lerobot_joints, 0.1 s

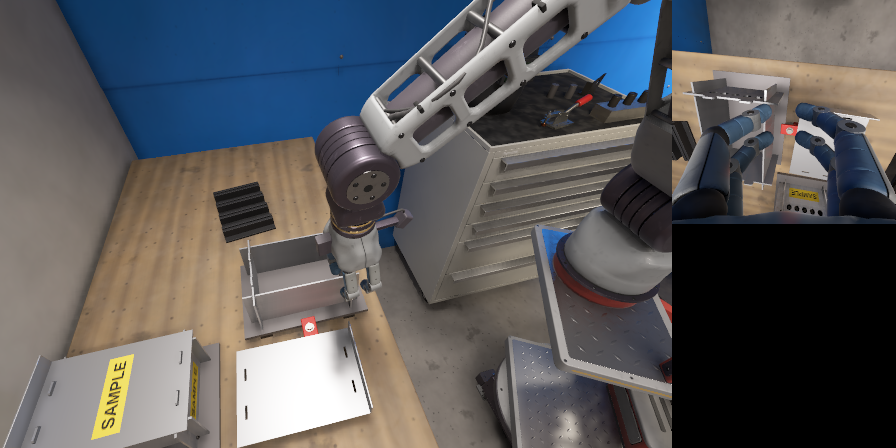R joints -28 26 105 -9 51 -94, 744 219 160, 2 -13 -99, -61 78 -11, 26, tips 18 -21 147, 18 21 147, -18 21 147, -18 -21 147. Torso joints 432. Base. Camera 676 531 606, 20 -67 -71, -96 -29 0
{"j1.pos": -28.2, "j2.pos": 25.8, "j3.pos": 105.4, "j4.pos": -8.9, "j5.pos": 51.5, "j6.pos": -94.0, "grip.pos": 20, "thumb_x.pos": 18.5, "thumb_y.pos": -20.6, "thumb_z.pos": 146.5, "index_x.pos": 18.4, "index_y.pos": 21.0, "index_z.pos": 146.9, "middle_x.pos": -18.4, "middle_y.pos": 21.0, "middle_z.pos": 146.6, "ring_x.pos": -18.4, "ring_y.pos": -21.0, "ring_z.pos": 146.9, "t1.pos": 432.5, "forward.pos": 0.0, "left.pos": 0.0, "turn_left.pos": 0.0}

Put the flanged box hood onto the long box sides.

{"j1.pos": -31.0, "j2.pos": 24.9, "j3.pos": 107.1, "j4.pos": -11.0, "j5.pos": 49.0, "j6.pos": -106.7, "grip.pos": 20, "thumb_x.pos": 18.5, "thumb_y.pos": -21.3, "thumb_z.pos": 147.2, "index_x.pos": 18.4, "index_y.pos": 20.7, "index_z.pos": 147.0, "middle_x.pos": -18.4, "middle_y.pos": 20.6, "middle_z.pos": 146.6, "ring_x.pos": -18.4, "ring_y.pos": -21.4, "ring_z.pos": 147.0, "t1.pos": 432.4, "forward.pos": 0.0, "left.pos": 0.1, "turn_left.pos": 0.0}
